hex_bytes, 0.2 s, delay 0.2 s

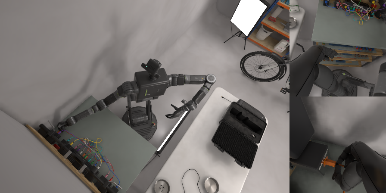R -592 1690 495, -22 83 -52, -77 18 62, 0, tips 18 40 104, 19 52 106, 6 45 63, -10 43 56, -22 42 51. L 424 1462 668, -57 66 48, 43 -26 86, 96, tips 15 12 123, 21 -106 124, 4 -106 125, -13 -107 122, -28 -104 102. Base. Camera 1720, 11 87 48, 99 -13 0

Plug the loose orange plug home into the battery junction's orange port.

7FA7FF81D7FD7ED806FFF8008008008008008008008008008008008008008008008057E87FD8008008000008008008008008008008008008008008008008008008008087F6808
